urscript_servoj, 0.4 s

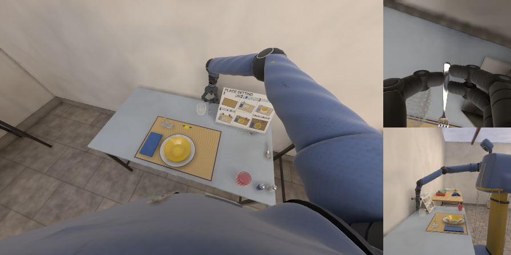R joints 85 6 -127 45 -57 20 -133, 991 -94 88, 1 0 -100, 2 -100 0, 4, tips 0 -15 159, 15 11 160, -15 11 160. Torso joints 869. Base. Head 4 55. Camera 132 2 913, 56 4 -82, 7 -100 0
servoj([1.4810, 0.0995, -2.2110, 0.7927, -1.0033, 0.3571, -2.3245])
rq_move(249)
set_thumb([0.000, -0.015, 0.159])
set_index([0.015, 0.011, 0.160])
set_middle([-0.015, 0.011, 0.160])
set_torso([0.869])
set_base([0.000, 0.000, 0.0000])
set_head([0.0749, 0.9643])

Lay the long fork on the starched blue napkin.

servoj([1.5741, 0.1525, -2.1176, 0.8956, -1.1257, 0.3317, -2.1077])
rq_move(255)
set_thumb([0.000, -0.011, 0.157])
set_index([0.015, 0.008, 0.159])
set_middle([-0.015, 0.009, 0.159])
set_head([0.0733, 0.9643])
